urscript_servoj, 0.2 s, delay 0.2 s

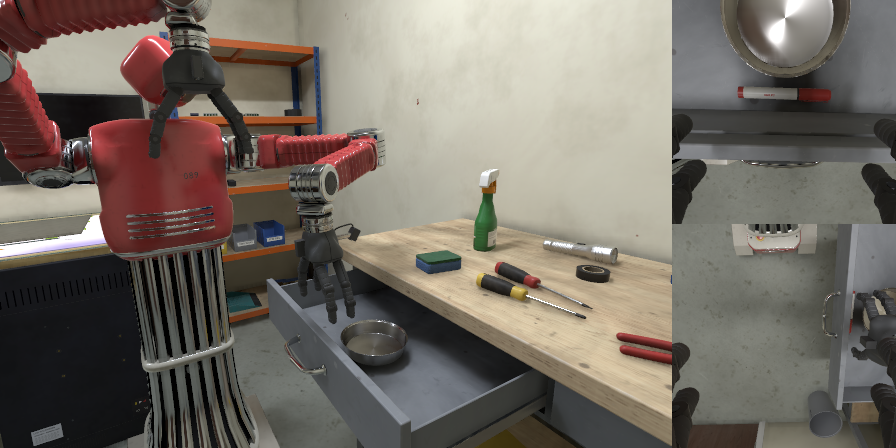R joints 129 6 -94 75 123 -98 -19, 469 46 1174, 0 0 -100, 0 100 0, 126, tips 18 -74 147, 18 74 147, -18 74 147, -18 -74 147. L joints 98 46 -101 102 -92 83 56, 517 240 867, 0 5 -100, 100 0 0, 126, tips 19 71 146, 18 -72 146, -18 -67 147, -18 68 147. Torso joints 383. Camera 1121 -41 1179, -86 45 -23, 47 88 -3
servoj([2.2580, 0.1031, -1.6430, 1.3146, 2.1514, -1.7116, -0.3398]) # right
rq_move(0) # right
set_thumb([0.018, -0.074, 0.147]) # right
set_index([0.018, 0.074, 0.147]) # right
set_middle([-0.018, 0.074, 0.147]) # right
set_ring([-0.018, -0.074, 0.147]) # right
servoj([1.7056, 0.8079, -1.7637, 1.7837, -1.6040, 1.4470, 0.9787]) # left
rq_move(0) # left
set_thumb([0.019, 0.071, 0.146]) # left
set_index([0.018, -0.072, 0.146]) # left
set_middle([-0.018, -0.067, 0.147]) # left
set_ring([-0.018, 0.068, 0.147]) # left
set_torso([0.383])

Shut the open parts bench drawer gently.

servoj([2.2621, 0.1011, -1.6409, 1.3083, 2.1531, -1.7163, -0.3419]) # right
servoj([1.7084, 0.4971, -1.7907, 1.6897, -1.6151, 1.5297, 1.1958]) # left
rq_move(44) # left
set_thumb([0.019, 0.062, 0.147]) # left
set_index([0.018, -0.056, 0.147]) # left
set_middle([-0.018, -0.050, 0.147]) # left
set_ring([-0.018, 0.051, 0.147]) # left
set_torso([0.381])
